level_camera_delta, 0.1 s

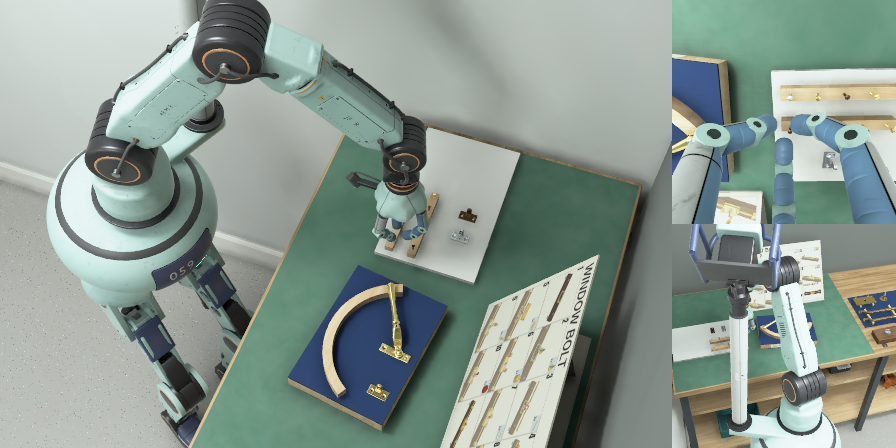R 84 1468 968, 0 100 -1, 79 1 61, 15, tips 0 -16 146, 13 8 146, -14 8 146. Base. Camera 1550, -2 83 56, 100 2 0

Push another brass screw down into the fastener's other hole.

R499512536501499500501t500500500i500501500m500501500
